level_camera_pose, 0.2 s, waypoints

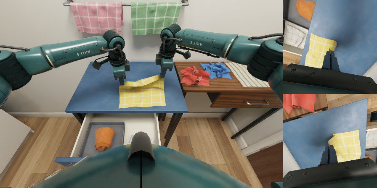R 110 385 483, 0 99 11, 0 11 -99, 2. L -96 390 431, 0 100 9, -19 -9 98, 2. Base. Head 0 48. Camera 666, 0 74 67, 100 0 0
R528596371500599511500511401002 L476597358500600509481491598002 B500500500 E500500

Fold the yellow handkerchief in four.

R528596372499599514500514401005 L474595363501599513490487599002
